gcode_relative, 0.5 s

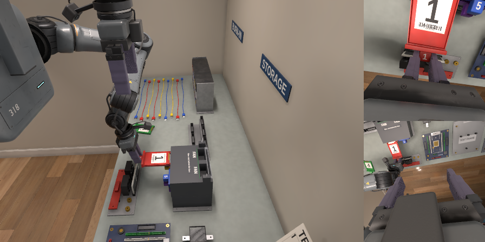R 381 -89 597, 0 0 -100, 0 -100 0, 94. L 306 132 147, 20 0 -98, 0 -100 0, 23. Base. Camera 499 -557 806, -1 82 -58, 100 -2 -4

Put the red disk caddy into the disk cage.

T2 G91 G1 X78.3 Y0.1 Z-0.1 A0.0 B0.0 C0.0 S13.8
